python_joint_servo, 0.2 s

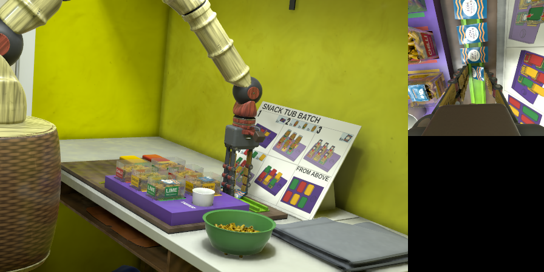R joints 12 41 29 69 0 40 -101, 693 -141 829, 0 0 -100, 100 -2 0, 41. Torso joints 262. Base. Camera -464 -1613 1314, 56 81 -18, 83 -56 9
arm.servo_j([0.212, 0.721, 0.503, 1.211, 0.006, 0.702, -1.763])
arm.gripper.move(0.041)
torso.move(0.262)
base.move(0.000, 0.000, 0.000)

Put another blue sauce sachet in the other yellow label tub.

arm.servo_j([0.212, 0.717, 0.501, 1.211, 0.006, 0.709, -1.763])
arm.gripper.move(0.003)
